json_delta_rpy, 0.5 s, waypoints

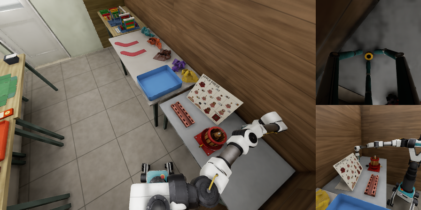R 434 -840 12, 0 0 -100, -65 76 0, 42, tips 0 -27 199, 24 14 200, -24 13 199. Base. Camera 117 -14 1047, 52 -1 -85, -3 -100 -1

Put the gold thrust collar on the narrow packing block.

{"arm": {"position": {"x": 0.3, "y": 0.2, "z": -1.0}, "grip": 0.16, "thumb": {"thumb_x": 0.0, "thumb_y": 7.1, "thumb_z": 0.0}, "index": {"index_x": -7.4, "index_y": -3.9, "index_z": -0.2}, "middle": {"middle_x": 6.7, "middle_y": -3.2, "middle_z": -0.1}}, "base": {"forward": 0.0, "left": 0.1, "turn_left": 0.0}}
